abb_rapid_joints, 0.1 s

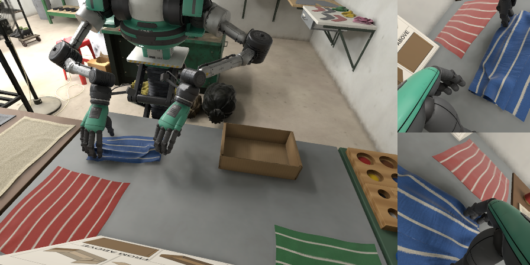R joints 59 21 -64 92 22 -78 57, 569 -12 815, 1 -1 -100, 100 6 1, 96, tips 15 -8 124, 21 103 125, 4 106 125, -13 103 122, -28 101 104. L joints 68 62 -69 106 63 -51 21, 550 215 858, 1 0 -100, -91 42 -1, 82, tips 15 2 124, 21 -96 126, 4 -95 125, -12 -95 122, -28 -97 106. Torso joints 230. Base. Camera 1071 385 1357, -76 -10 -65, -17 98 5
T_ROB_R: MoveAbsJ [58.8,20.9,-64.3,91.6,22.2,-77.8,56.6], vmax, fine, tool0;
T_ROB_R: g_MoveTo 96.0;
T_ROB_R: Set_thumb [15.1,-8.5,124.1];
T_ROB_R: Set_index [21.0,102.6,125.1];
T_ROB_R: Set_middle [4.2,106.1,125.1];
T_ROB_R: Set_ring [-12.5,102.8,121.5];
T_ROB_R: Set_little [-28.1,101.4,103.9];
T_ROB_L: MoveAbsJ [67.8,62.3,-69.4,105.5,62.6,-51.4,20.7], vmax, fine, tool0;
T_ROB_L: g_MoveTo 82.3;
T_ROB_L: Set_thumb [15.2,1.9,124.2];
T_ROB_L: Set_index [21.5,-95.7,125.8];
T_ROB_L: Set_middle [4.2,-95.1,125.2];
T_ROB_L: Set_ring [-12.4,-95.3,121.9];
T_ROB_L: Set_little [-27.6,-96.6,106.3];
Set_torso [229.8];
Set_base [0.0,0.0,0.0];

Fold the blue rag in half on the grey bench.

T_ROB_R: MoveAbsJ [58.7,21.0,-64.2,91.8,22.3,-78.0,56.6], vmax, fine, tool0;
T_ROB_R: Set_thumb [15.1,-8.7,124.5];
T_ROB_R: Set_index [21.0,101.9,125.0];
T_ROB_R: Set_middle [3.2,102.7,125.1];
T_ROB_R: Set_ring [-12.6,103.0,121.5];
T_ROB_R: Set_little [-28.0,101.8,104.2];
T_ROB_L: g_MoveTo 81.8;
T_ROB_L: Set_thumb [15.3,1.9,124.2];
T_ROB_L: Set_index [21.4,-95.7,125.8];
T_ROB_L: Set_middle [4.3,-94.4,125.2];
T_ROB_L: Set_ring [-12.3,-94.6,121.8];
T_ROB_L: Set_little [-27.3,-96.7,105.9];
Set_base [0.0,-0.1,0.0];
